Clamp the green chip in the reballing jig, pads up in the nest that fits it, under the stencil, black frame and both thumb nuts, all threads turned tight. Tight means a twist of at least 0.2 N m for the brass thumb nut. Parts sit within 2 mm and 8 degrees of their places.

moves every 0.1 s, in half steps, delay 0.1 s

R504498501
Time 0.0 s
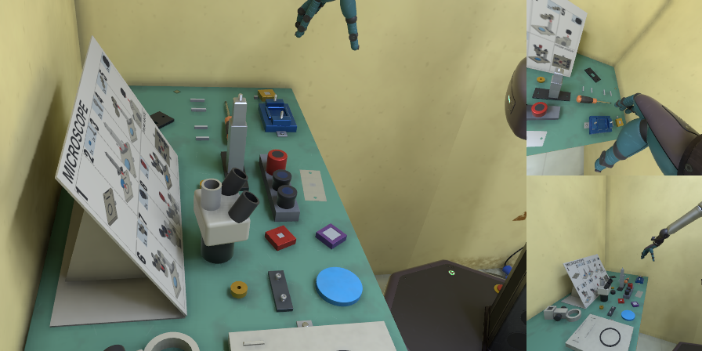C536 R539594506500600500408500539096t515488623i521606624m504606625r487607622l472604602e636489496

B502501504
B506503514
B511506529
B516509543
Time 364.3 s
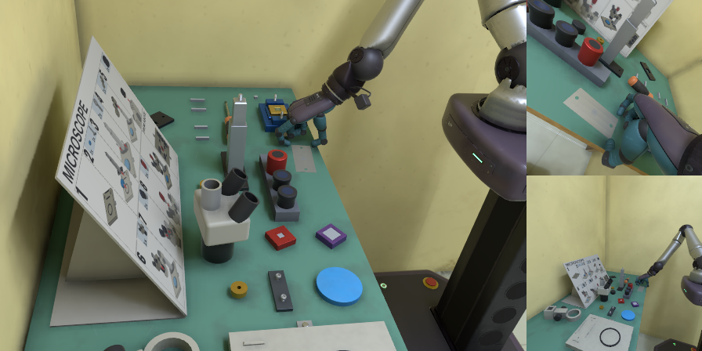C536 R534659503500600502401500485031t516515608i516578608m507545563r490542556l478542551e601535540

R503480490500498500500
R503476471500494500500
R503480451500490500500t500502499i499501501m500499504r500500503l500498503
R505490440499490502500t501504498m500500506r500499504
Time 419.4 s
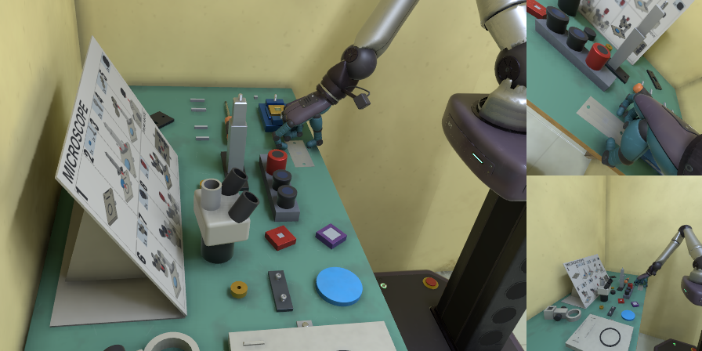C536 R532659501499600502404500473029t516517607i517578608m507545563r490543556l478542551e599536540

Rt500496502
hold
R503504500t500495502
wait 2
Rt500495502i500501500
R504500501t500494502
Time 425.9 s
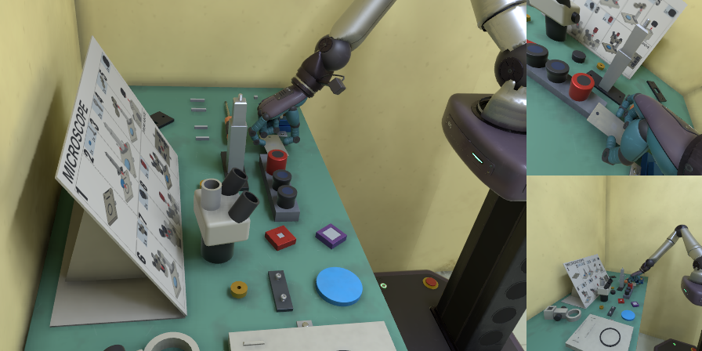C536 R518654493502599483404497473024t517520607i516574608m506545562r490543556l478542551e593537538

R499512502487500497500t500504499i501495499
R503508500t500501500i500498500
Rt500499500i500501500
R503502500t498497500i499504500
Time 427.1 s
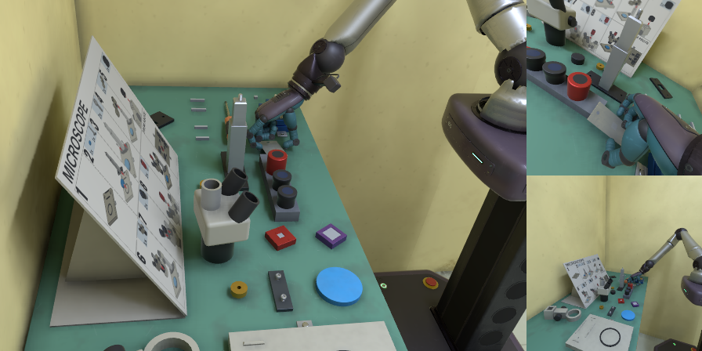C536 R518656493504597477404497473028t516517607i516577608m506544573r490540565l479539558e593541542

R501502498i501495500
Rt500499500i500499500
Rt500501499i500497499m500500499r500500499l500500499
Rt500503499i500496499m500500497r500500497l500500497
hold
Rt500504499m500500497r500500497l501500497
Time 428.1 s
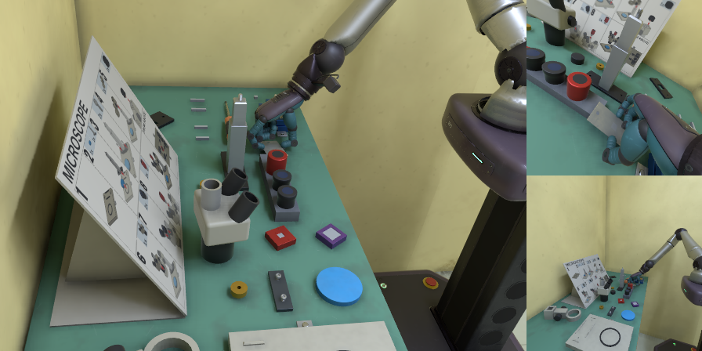C536 R518656493503597477404497473022t516521606i517573607m506543568r490541560l479540554e593542542

hold
R503496497
R503490497
R501482498t501503500i501495499m500501499
R503478500
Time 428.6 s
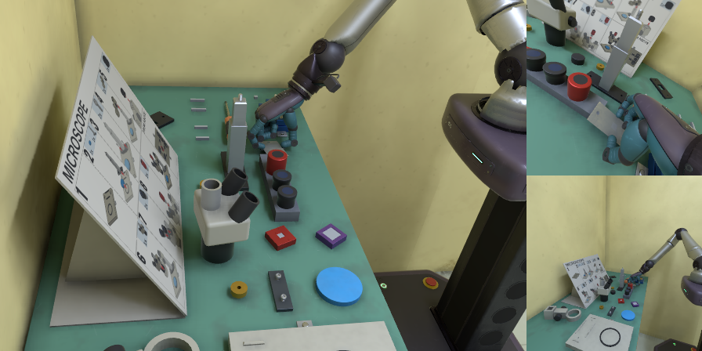C536 R518656492504597477404497473021t516521606i517572607m506544567r490541559l479541554e594541541

R502482501
R503488500t500504499i500495499
Rt500505499i500494499m500500499r499501498l500500499
Rt500506498i501494498m500500498l500501498
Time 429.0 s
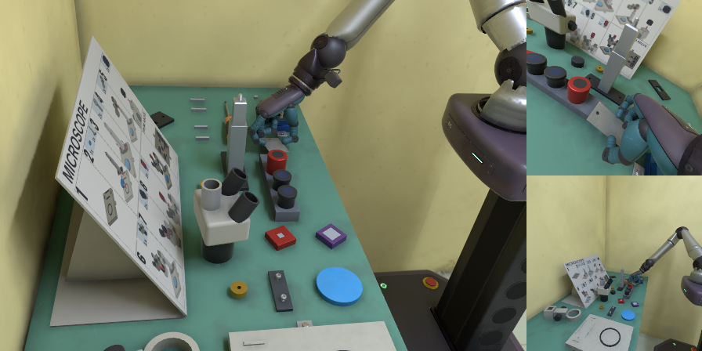C536 R518653493504597477404497473022t517521607i517571608m506544566r490541559l479541554e594539540

hold
Ri501494498m500500498r500501498l500501498
R500494500
R502482501
R502466507
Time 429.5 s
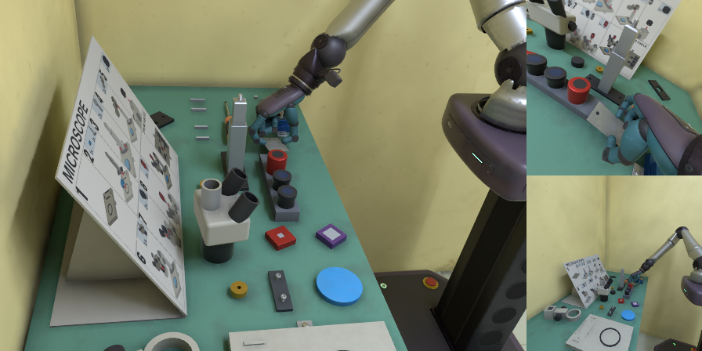C536 R518653493504597477404497473021t516521607i517571608m506544564r490543556l478542551e595538540

R503450515503500500500
R505440535507500501500e527436457
R508438560514502501500e536432452
R510446583519502502500e540440460
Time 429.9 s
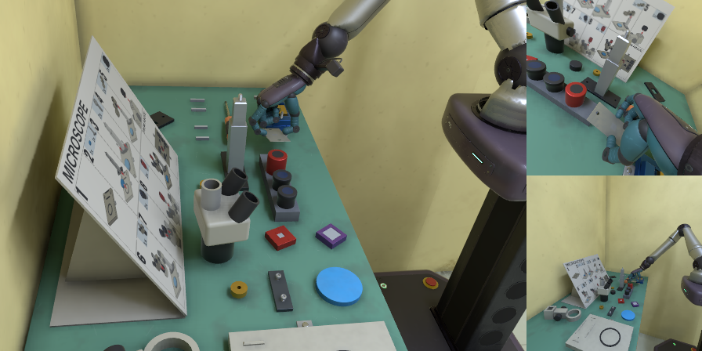C536 R518646496503598480404498473021t516521607i517571608m506544564r490543556l478542551e599529534

R514462601523502503500e539458475
R513480611523502503500e533476488
R513498614525500504500e524492502
R514512607523502503500
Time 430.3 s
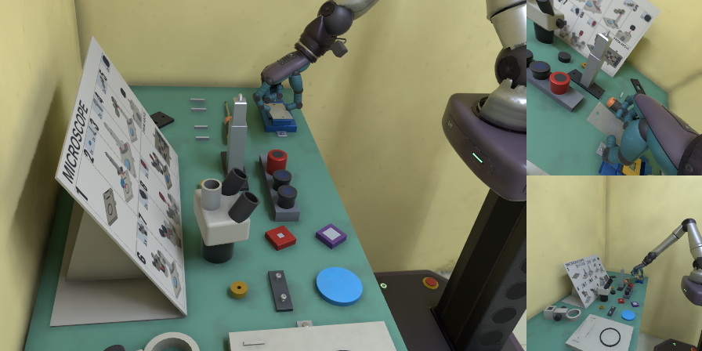C536 R519640512501600491404499474021t516521607i517571608m506544564r490543556l478542551e604524532

R513520593520500504500
R511526573516502503500
R505528551512500502500
R503522531
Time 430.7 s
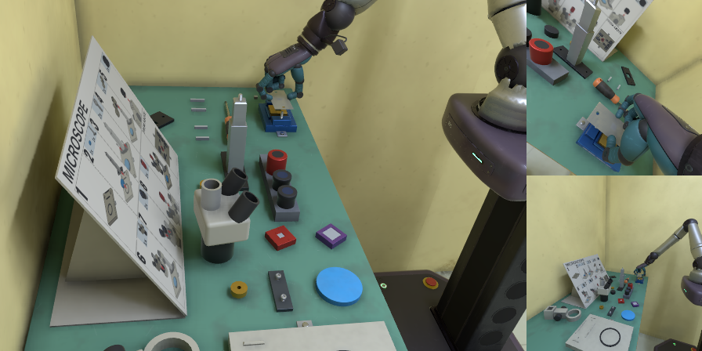C536 R521644528499600502403500474021t516521607i517571608m506544564r490543556l478542551e606527535

R503514515504500501500
hold
hold
hold
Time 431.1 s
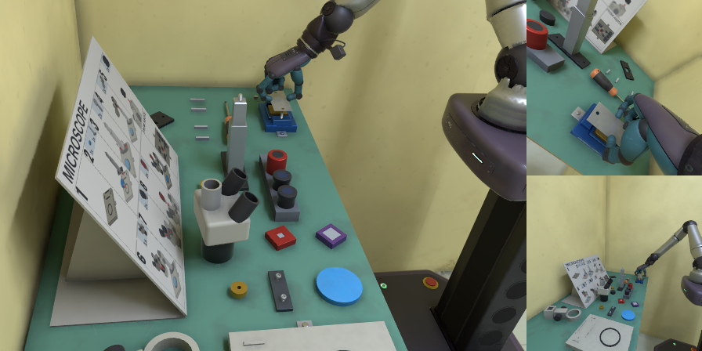C536 R521646530499600504403500474021t516521607i517571608m506544564r490543556l478542551e606528536

R501502498503502500500
R500504500
R500504500
R500504500
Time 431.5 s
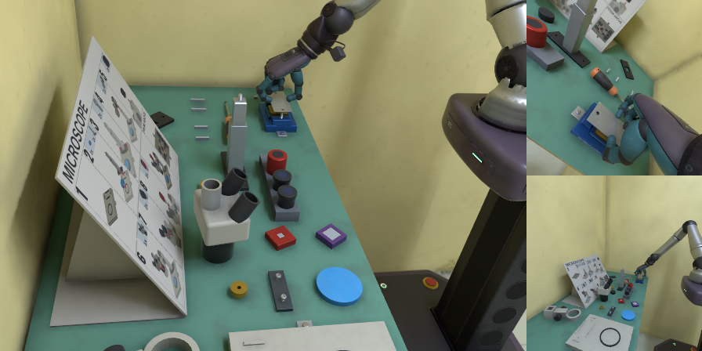C536 R521646530499600505403501475021t516521607i517571608m506544564r490543556l478542551e605528536

R501506498
R501506498
R501508498
R501508498
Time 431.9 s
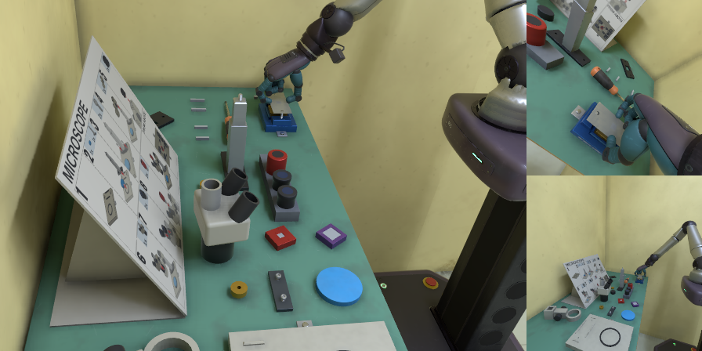C536 R521648530499600505403501475021t516522607i517571608m506544564r490543556l478542551e604529536

hold
hold
R503500500
hold
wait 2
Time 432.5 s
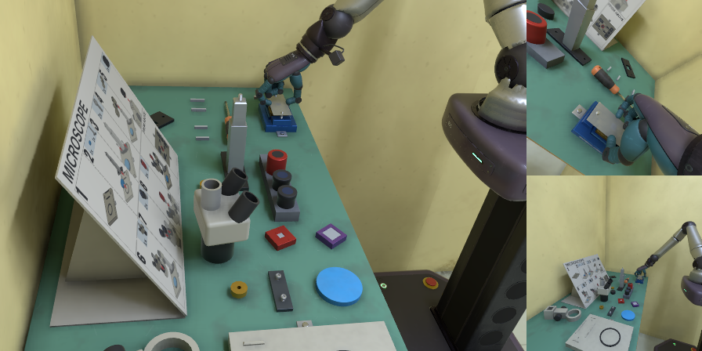C536 R521649530499600505403501475021t516522607i517571608m506544564r490543556l478542551e604529537

R501506498
R501512498
R501516498
R503514500500502500500m500501499
R503510500t500503499i500497498m500500502r500500502l500499501
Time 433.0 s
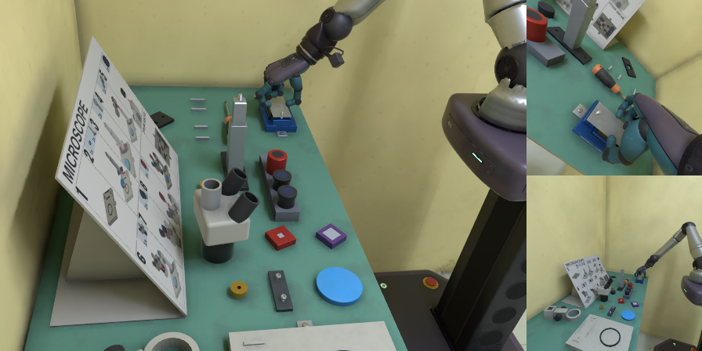C536 R521650530499600505403501475021t516522607i517571608m506544564r490543556l478542551e604531538

R503506500t499498500i500502499m500500506r500497504l501499503
Rt499494501i499506500m500497509r500498508l501498507
R501500498i499507500m500499508l500499504
Rt499494500i499506500m500500505
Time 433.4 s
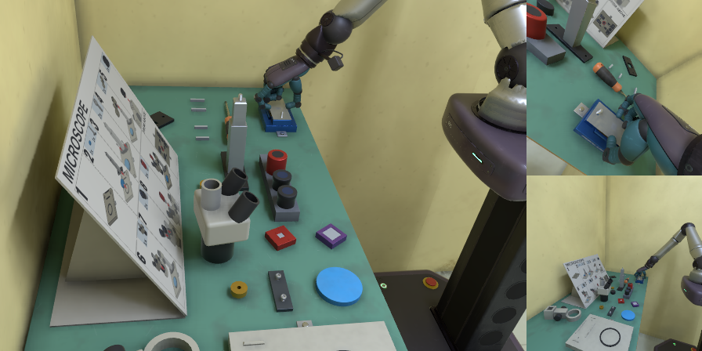C536 R521652530499600505403501476026t516518607i516575607m506543571r490540562l479540556e603532539

Rt500498500i500502500r500500502l500500502
Rr500500502
hold
hold
Rl501499501
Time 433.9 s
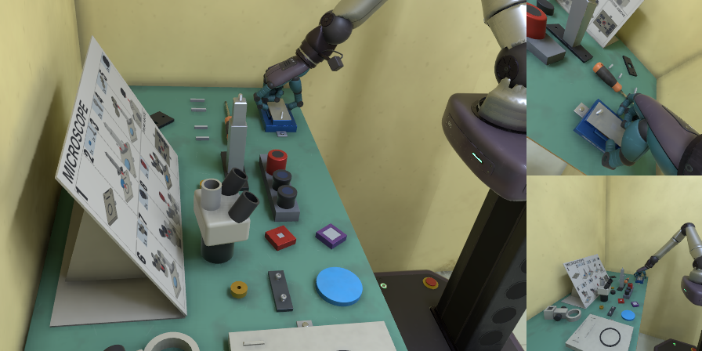C536 R521652530499600505403501476031t516515607i516578607m506544574r490540566l479539559e603532539

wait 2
R501494498
R500488500t499498503i499502504
R494480498500502500500
R484472495499506502500t500498502
R460468489497514500500
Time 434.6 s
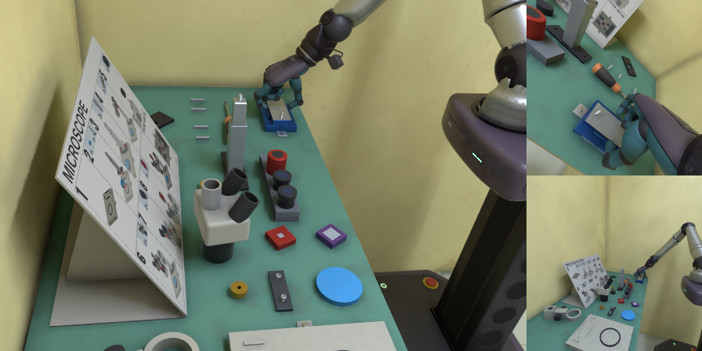C536 R520650530499600505403501476034t515513610i515580611m506544574r490540566l479539559e603530537

R436466484494522501500
R405470477491532498500
R382474471488542498500
R366480466487548500500
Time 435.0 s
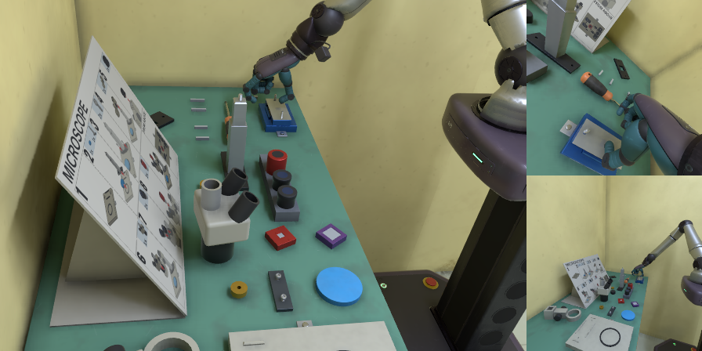C536 R510645528500600502401501489034t515513610i515581611m506544574r490540566l479539559e592527527

R358484462489550501500
R355490463490550502500
R355494463489550504500
R357500464491552505500
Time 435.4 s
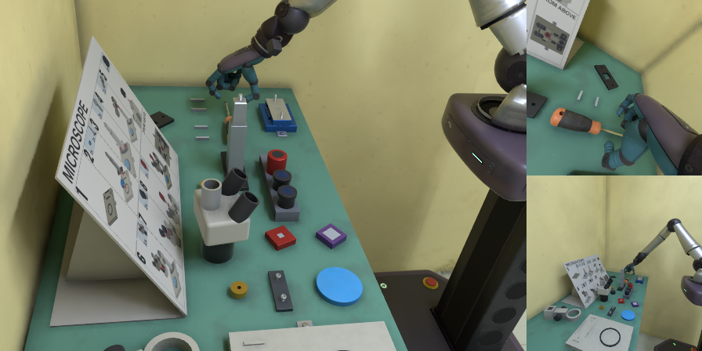C536 R488644522500600494401501515034t515513610i515581611m506544574r490540566l479539559e572529506

R357506464489552507500
R358514462491550508500
R362522463491548508500
R378532466492542507500
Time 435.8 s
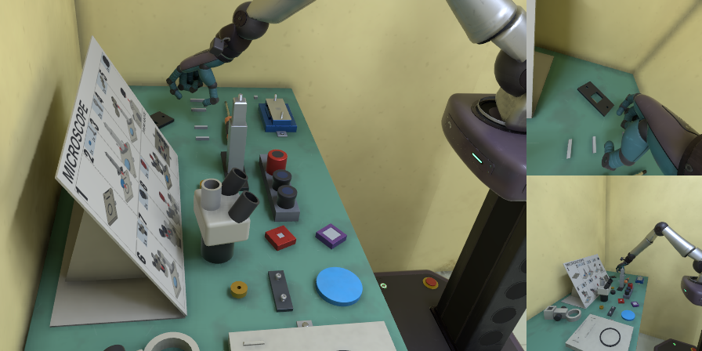C536 R465645516495599488409501542034t515513610i515581611m506544574r490540566l479539559e556541483

R400540471495536506500
R432544479496526505500
R460542489
R483530496
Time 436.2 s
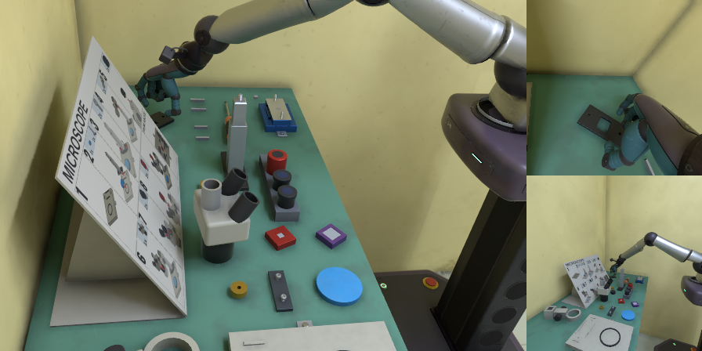C536 R449651511490599486419500558034t515513610i515581611m506544574r490540566l479539559e548558471

hold
R499506502502502501500
hold
hold
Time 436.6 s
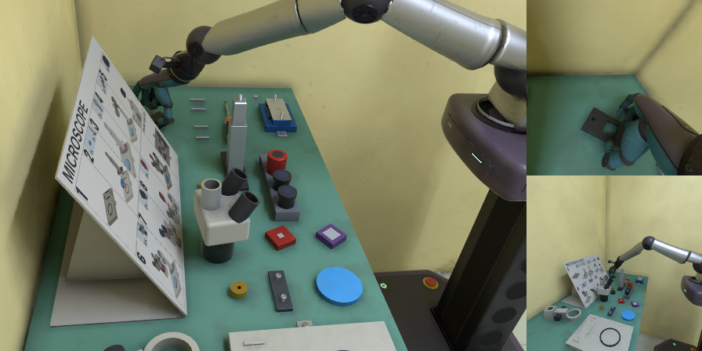C536 R447654511489598486420500560034t515513610i515581611m506544574r490540566l479539559e547560470

hold
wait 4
R503496503
hold
hold
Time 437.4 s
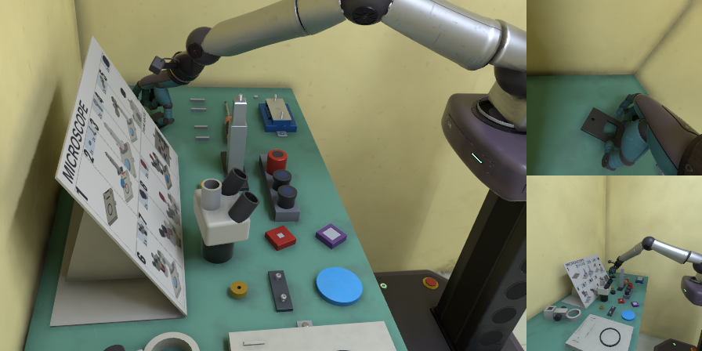C536 R447654511489599487420500560034t515513610i515581611m506544574r490540566l479539559e547560470

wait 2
R501510498
R501522498
R503530500
R502528501
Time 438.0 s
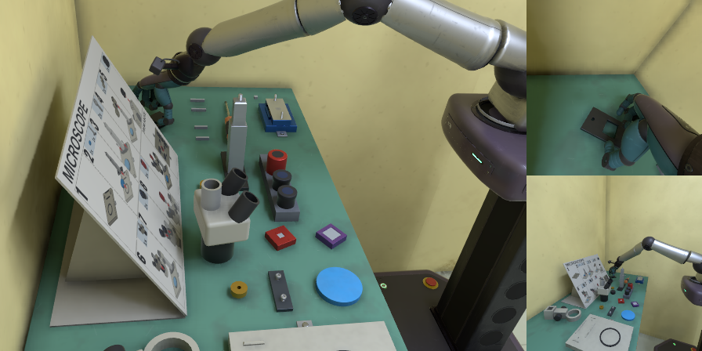C536 R447656511489599487420500560034t515513610i515581611m506544574r490540566l479539559e546562471

R502522501
R502514501
hold
hold
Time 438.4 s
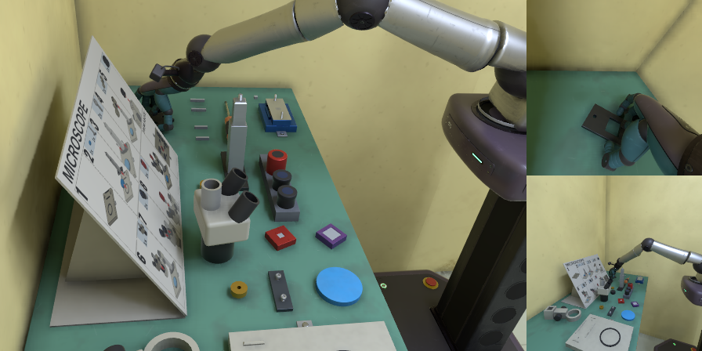C536 R447658511489598486420499560034t515513609i515580611m506544574r490540566l479539559e546563471

Rt501505497i501496496
R503512500t501506497
Ri501496497
R502506501500500500500t499501501i500499501
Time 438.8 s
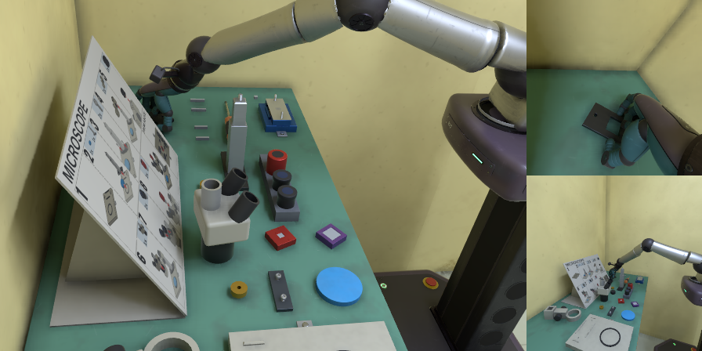C536 R447659511489598486420500560029t517517607i516578608m506544574r490540566l479539559e546564471

Rt500505500i501494500m500500498r500500497l500500498
Rt500510499i502489498m500500497
Rt500512498i502488497m500500497r500500497l501500497
Rt501515496i502487495m500500497r500500497
Rm500500497r500500497l501501497
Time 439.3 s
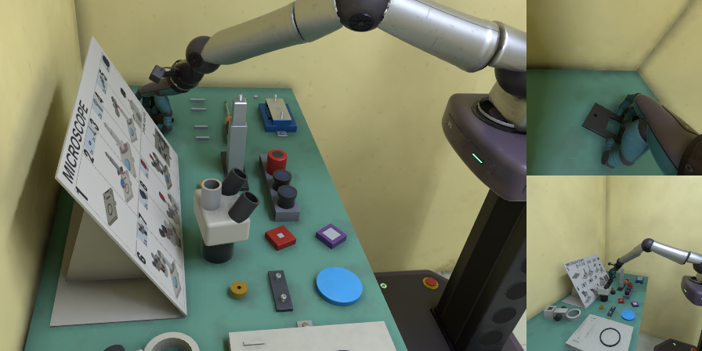C536 R447659511490598486420500560028t517517607i516577608m506544570r490540562l479539556e546564471

Rm500500497r500500497
Rt500513497m500500497r500500497l500500498
Rm500500497l500500498
Rm500500497r500501497l500500498
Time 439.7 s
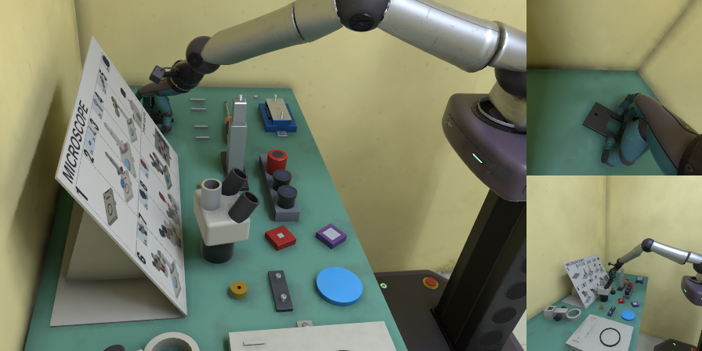C536 R447659511490598486420500560028t517518607i516577608m506544567r490540559l479540553e546564471

hold
R502500501m500501497l500501499
R502494501
R502486501r500501499l500501499
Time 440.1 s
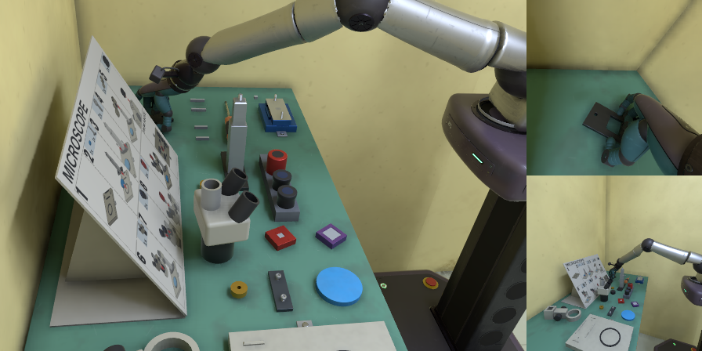C536 R447659511490599486420500560028t517518607i516577608m506545563r490541557l479541552e546564471

R503480500
R503476500
Rr499501499l500501500
hold
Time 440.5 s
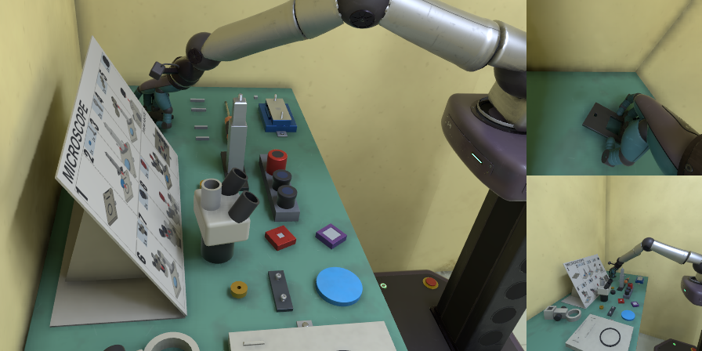C536 R447656511490599486420500560028t517518607i516577608m506545563r490542556l478541551e546562471

hold
hold
R504486501
R510474503500496500500
R528458507500492500500e517450514
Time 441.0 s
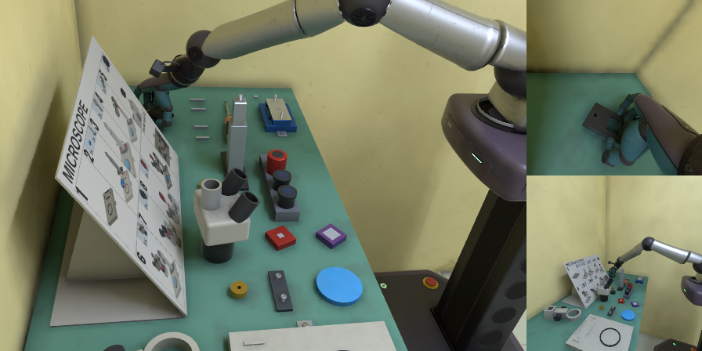C536 R448655511490599486420500560028t517518607i516577608m506545563r490543556l478542551e547560471

R548450513500486500500e529424531
R576444520499478502500e547396563
R600446526498470499500
R615450529498464499500
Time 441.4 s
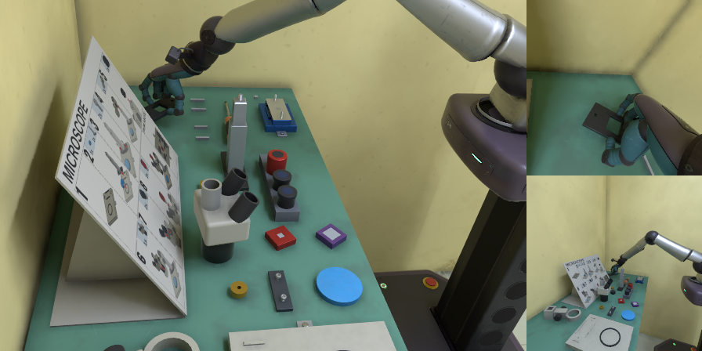C536 R457647514491598485414500552028t517518607i516577608m506545563r490543556l478542551e553546479

R624454528498460499500
R627460528500458500500
R628466529499458502500
R628472529499458502500
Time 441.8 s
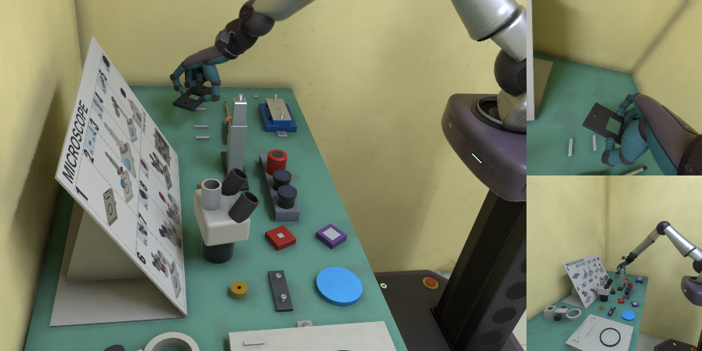C536 R477641519495599484405500532028t517518607i516577608m506545563r490543556l478542551e569530501

R630476530497458500500
R630482530498458499500
R631488532498458499500
R631498532498458499500
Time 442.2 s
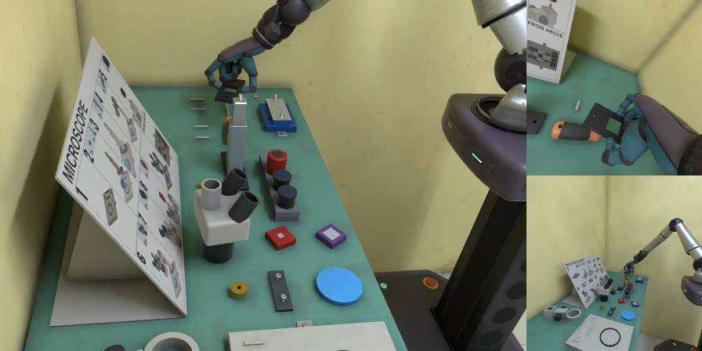C536 R497638524498598483401500510028t517518607i516577608m506545563r490543556l478542551e587525520

R630506530497458500500e599500575
R617518527497462500500
R598528522497470500500
R567534516498478499500
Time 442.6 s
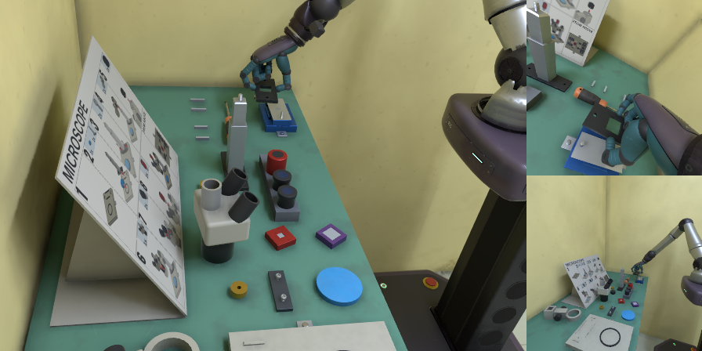C536 R518641529502598482401500488028t517518607i516577608m506545563r490543556l478542551e601526531

R541534510
R520524504
hold
hold
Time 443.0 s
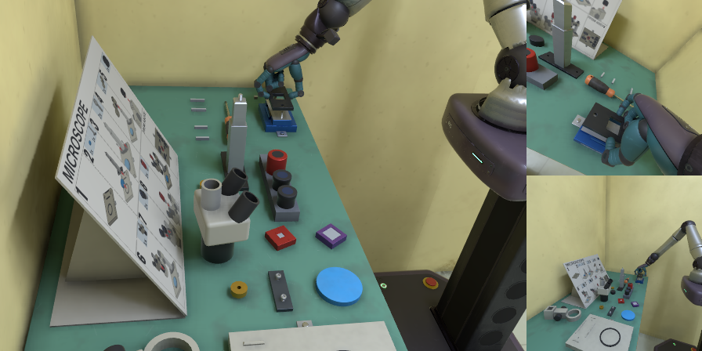C536 R521645530503598482401501484028t517518607i516577608m506545563r490543556l478542551e603528535

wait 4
R503498497
hold
hold
R501498498
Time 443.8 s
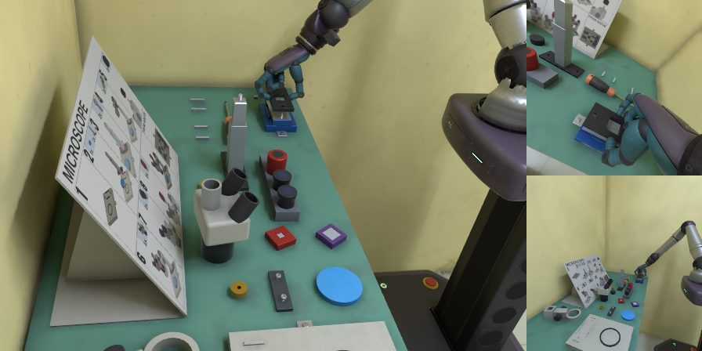C536 R521645530504598482401501484028t517518607i516577608m506545563r490543556l478542551e603529536

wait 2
R501502498
R501506498
R501506498
R501506498
R501504498
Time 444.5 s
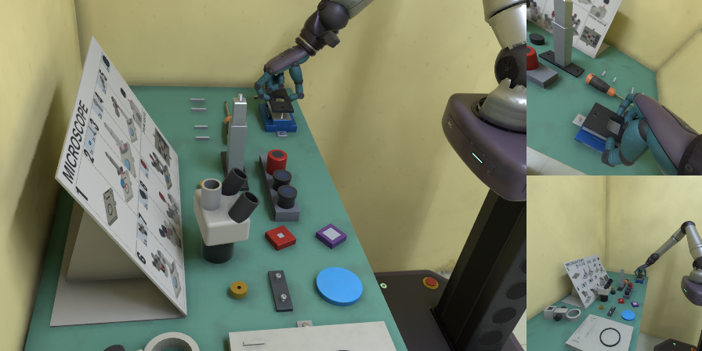C536 R521646530504598482401501484028t517518607i516577608m506545563r490543556l478542551e603529536

R503506500
R503506500
R503508500
hold
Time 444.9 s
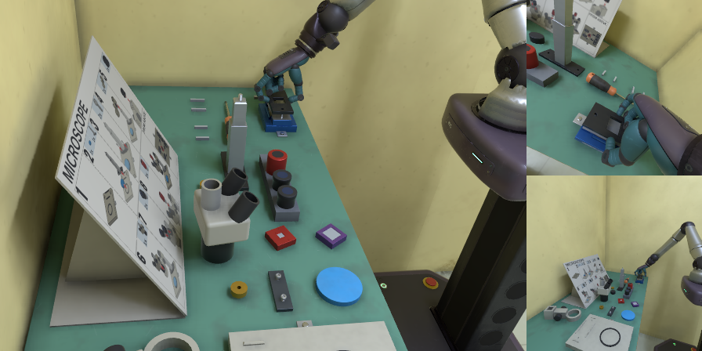C536 R521647530504598482401501484028t517518607i516577608m506545563r490543556l478542551e603530537

hold
hold
hold
R501506498
R501512498
